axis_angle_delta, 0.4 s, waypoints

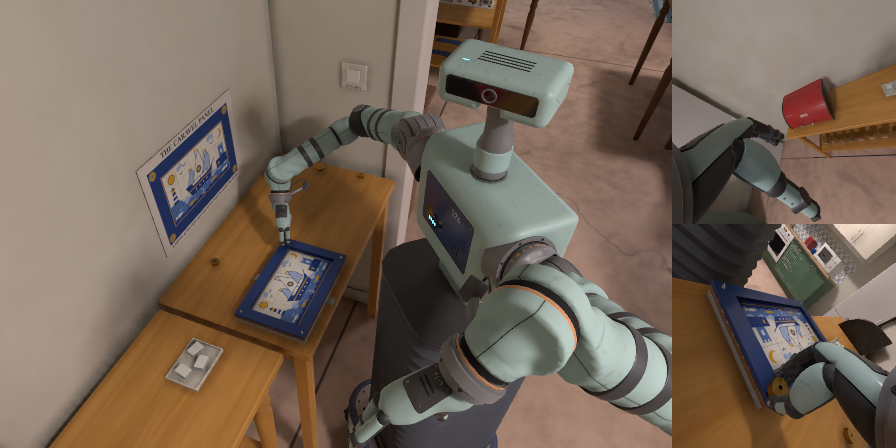R 333 -413 44, -1 0 -100, 30 96 -1, 18, tips 10 22 104, 18 53 105, 3 52 105. L 377 414 575, 0 0 -100, -100 0 0, 81, tips 13 10 103, 18 -89 104, 3 -90 105. Base. Camera 511 600 1092, -23 -68 -70, -95 31 0

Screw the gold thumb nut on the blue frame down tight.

right position: 0.0 -0.1 0.1; rotation: 0.02 -0.04 -1.00 15.3; gripper: 0.3; thumb: 0.5 0.9 -0.2; index: -0.1 -0.6 -0.2; middle: 0.0 -0.3 -0.1
left position: 0.1 0.0 0.0
base: 0.0 0.0 0.0
